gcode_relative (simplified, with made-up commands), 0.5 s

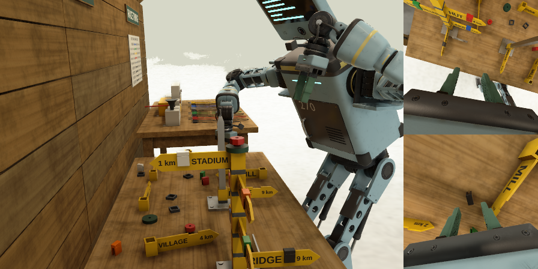R 335 -360 92, 0 0 -100, -24 97 0, 44. L 429 296 454, 27 -9 -96, -30 -95 1, 47. Base. Camera 1137 1162 610, -39 -89 -23, -91 41 -4

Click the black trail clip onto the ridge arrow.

T1 G91 G1 X-0.7 Y-1.5 Z-11.5 A-0.5 B0.0 C-0.4 S35.9
